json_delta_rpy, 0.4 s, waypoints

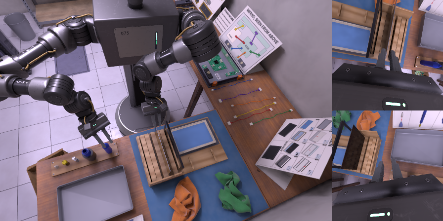R 536 -216 244, 57 30 -77, 46 -89 0, 22. L 480 16 212, 53 4 -85, 10 -100 1, 13. Base. Camera 798 -78 977, -44 18 -88, 23 97 8

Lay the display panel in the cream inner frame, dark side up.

{"right": {"position": {"x": -0.2, "y": 0.3, "z": 0.2}}, "left": {"position": {"x": 43.1, "y": 4.2, "z": -67.4}, "rotation": {"roll": 0.5, "pitch": 0.1, "yaw": 0.0}}}
